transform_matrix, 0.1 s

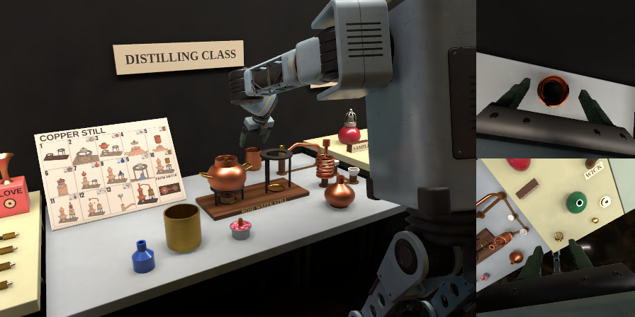R 483 -203 1127, 0 0 -100, 0 -100 0, 50. L 679 337 860, 47 16 -87, 33 -94 0, 94. Base. Camera -722 577 1257, 94 -12 -31, -14 -99 -4
right matrix: 1.000 -0.001 -0.004 0.483 -0.001 -1.000 0.000 -0.203 -0.004 0.000 -1.000 1.127; gripper: 0.050
left matrix: 0.820 0.332 0.466 0.679 0.291 -0.943 0.161 0.337 0.494 0.003 -0.870 0.860; gripper: 0.094
base: 0.000 0.000 0.000

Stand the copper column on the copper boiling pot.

right matrix: 1.000 -0.001 -0.005 0.483 -0.001 -1.000 0.000 -0.203 -0.005 0.000 -1.000 1.127
left matrix: 0.819 0.333 0.467 0.679 0.291 -0.943 0.161 0.338 0.494 0.004 -0.870 0.854
